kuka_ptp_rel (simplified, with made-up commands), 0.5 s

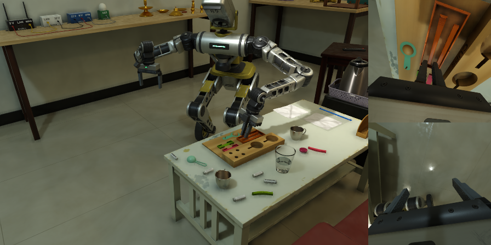R joints 58 57 -41 112 81 -116 46, 403 -290 208, 0 0 -100, 0 -100 0, 110. L joints 53 59 -66 99 76 -72 9, 454 262 43, 12 -21 -97, 48 87 -13, 13. Torso joints 21. Base. Camera 1695 554 780, -79 -39 -47, -43 90 -3

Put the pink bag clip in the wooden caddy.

R: PTP_REL {A1 0.07, A2 -0.02, A3 0.02, A4 -0.02, A5 0.05, A6 -0.08, A7 0.01}
L: PTP_REL {A1 1.32, A2 11.85, A3 1.69, A4 -5.11, A5 7.33, A6 -3.81, A7 25.13}
L: GRIP(30.1)
